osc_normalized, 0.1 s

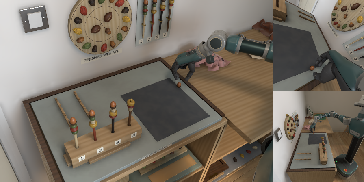R 457 -467 71, 0 0 -100, 96 27 0, 25, tips 15 27 125, 24 67 126, 7 67 125, -10 40 66, -21 39 59. Base. Camera 224 427 785, 33 -66 -67, -87 -49 5

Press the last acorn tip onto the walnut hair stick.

[0.000, 0.000, 0.000, 0.000, 0.000, 0.000, 0.48, 0.000, 0.000, 0.000, 0.000, 0.000, 0.000, 0.000, 0.000, 0.000, 0.000, 0.000, 0.000, 0.000, 0.000, 0.000, 0.000, 0.000, 0.000]
